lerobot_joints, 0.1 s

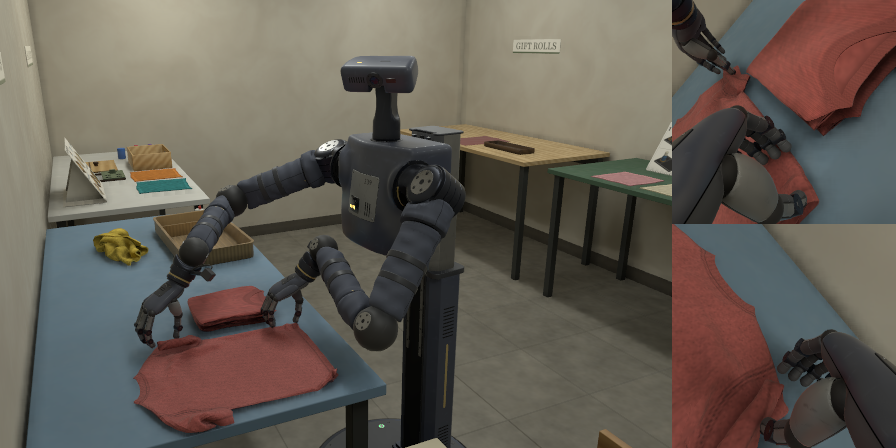R joints 65 33 -83 88 -141 57 -125, 627 -113 35, 2 0 -100, 98 20 2, 50, tips 15 15 125, 21 79 125, 4 80 125, -12 80 122, -27 82 109. L joints 39 15 -86 125 5 -96 69, 326 -63 29, 1 -1 -100, -92 39 -1, 44, tips 15 -17 124, 21 -76 125, 4 -76 125, -12 -77 122, -28 -79 109. Torso joints 694. Base. Camera 905 1227 724, -48 -83 -30, -87 50 -1
{"right_j1.pos": 65.4, "right_j2.pos": 33.2, "right_j3.pos": -83.5, "right_j4.pos": 87.8, "right_j5.pos": -141.0, "right_j6.pos": 56.5, "right_j7.pos": -125.2, "right_grip.pos": 52, "right_thumb_x.pos": 14.8, "right_thumb_y.pos": 14.6, "right_thumb_z.pos": 124.6, "right_index_x.pos": 21.2, "right_index_y.pos": 79.4, "right_index_z.pos": 125.3, "right_middle_x.pos": 3.8, "right_middle_y.pos": 79.5, "right_middle_z.pos": 125.3, "right_ring_x.pos": -12.5, "right_ring_y.pos": 79.7, "right_ring_z.pos": 121.5, "right_little_x.pos": -27.4, "right_little_y.pos": 81.8, "right_little_z.pos": 109.3, "left_j1.pos": 38.7, "left_j2.pos": 14.9, "left_j3.pos": -85.9, "left_j4.pos": 125.1, "left_j5.pos": 5.2, "left_j6.pos": -96.3, "left_j7.pos": 69.1, "left_grip.pos": 45, "left_thumb_x.pos": 14.9, "left_thumb_y.pos": -17.5, "left_thumb_z.pos": 124.3, "left_index_x.pos": 20.9, "left_index_y.pos": -76.1, "left_index_z.pos": 125.4, "left_middle_x.pos": 4.3, "left_middle_y.pos": -76.2, "left_middle_z.pos": 125.0, "left_ring_x.pos": -12.4, "left_ring_y.pos": -76.8, "left_ring_z.pos": 121.6, "left_little_x.pos": -27.7, "left_little_y.pos": -78.7, "left_little_z.pos": 109.3, "t1.pos": 693.9, "forward.pos": 0.0, "left.pos": 0.0, "turn_left.pos": 0.0}

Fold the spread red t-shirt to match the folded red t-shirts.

{"right_j1.pos": 64.6, "right_j2.pos": 32.8, "right_j3.pos": -83.8, "right_j4.pos": 86.9, "right_j5.pos": -141.9, "right_j6.pos": 55.6, "right_j7.pos": -124.7, "right_grip.pos": 52, "right_thumb_x.pos": 14.8, "right_thumb_y.pos": 14.6, "right_thumb_z.pos": 124.6, "right_index_x.pos": 21.2, "right_index_y.pos": 78.9, "right_index_z.pos": 125.3, "right_middle_x.pos": 3.8, "right_middle_y.pos": 79.0, "right_middle_z.pos": 125.3, "right_ring_x.pos": -12.5, "right_ring_y.pos": 80.1, "right_ring_z.pos": 121.6, "right_little_x.pos": -27.9, "right_little_y.pos": 81.9, "right_little_z.pos": 109.3, "left_j1.pos": 38.0, "left_j2.pos": 15.5, "left_j3.pos": -86.5, "left_j4.pos": 124.2, "left_j5.pos": 4.2, "left_j6.pos": -94.7, "left_j7.pos": 69.3, "left_grip.pos": 46, "left_thumb_x.pos": 15.0, "left_thumb_y.pos": -17.3, "left_thumb_z.pos": 124.3, "left_index_x.pos": 20.9, "left_index_y.pos": -76.2, "left_index_z.pos": 125.4, "left_middle_x.pos": 4.3, "left_middle_y.pos": -76.1, "left_middle_z.pos": 125.0, "left_ring_x.pos": -12.5, "left_ring_y.pos": -77.3, "left_ring_z.pos": 121.6, "left_little_x.pos": -27.6, "left_little_y.pos": -79.3, "left_little_z.pos": 109.4, "t1.pos": 693.9, "forward.pos": 0.0, "left.pos": 0.0, "turn_left.pos": 0.0}
